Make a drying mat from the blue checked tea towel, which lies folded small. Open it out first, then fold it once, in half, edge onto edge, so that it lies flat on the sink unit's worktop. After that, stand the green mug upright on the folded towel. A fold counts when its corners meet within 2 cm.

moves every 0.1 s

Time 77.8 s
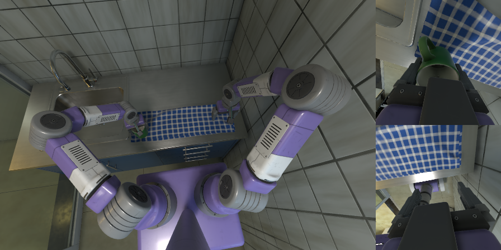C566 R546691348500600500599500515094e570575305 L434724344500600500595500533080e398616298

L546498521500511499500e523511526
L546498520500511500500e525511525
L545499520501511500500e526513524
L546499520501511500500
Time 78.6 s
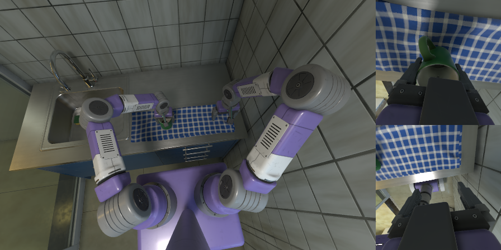C566 R546691348500600500599500515094e569575305 L467729359500600500600500507080e421628317

L505513503
L501506501501500499500
L500502500500500500514
L499500500500500500500
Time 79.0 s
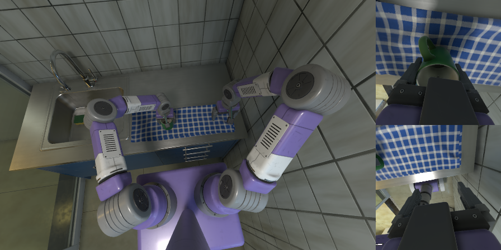C566 R546691348500600500599500515094e570575305 L469733360500600500600500507080e423631319

hold
hold
hold
L500500499
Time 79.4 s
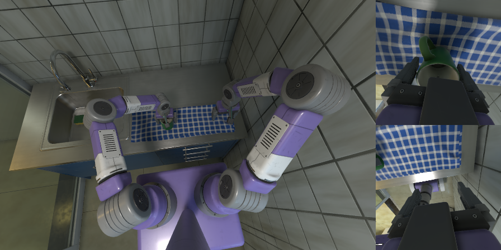C566 R546691348500600500599500515094e569575305 L469732360500600500600500507094e423631319

hold
hold
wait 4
L500486500
L500470500e494483496
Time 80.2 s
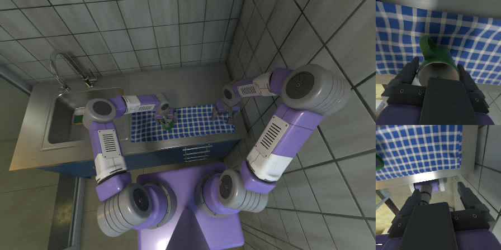C566 R546691348500600500599500515094e569575305 L469730360500600500600500507094e423629318

L500459500e493476494
L498454497e491471491
L492454491
L485459483
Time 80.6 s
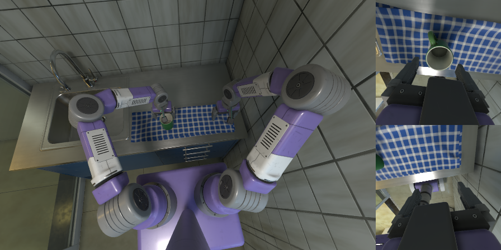C566 R546691348500600500599500515094e569575305 L467711358500600501600500507094e418616314

L477468474
L471476468
L469479465e474474467
L469480465e475475464
